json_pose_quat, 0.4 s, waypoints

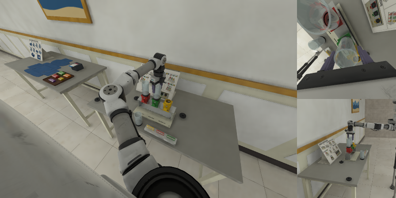R 796 251 261, 0 0 -100, 95 -33 0, 66. Base. Head 27 44. Camera 243 38 719, 64 33 -69, 46 -89 0
{"arm": {"position": [0.796, 0.251, 0.261], "rotation": [0.000, -0.814, -0.581, -0.001], "gripper": 0.066}, "base": [0.000, 0.000, 0.000], "head": [0.479, 0.760]}

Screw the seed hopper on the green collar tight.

{"arm": {"rotation": [0.001, -0.476, -0.879, -0.001]}}
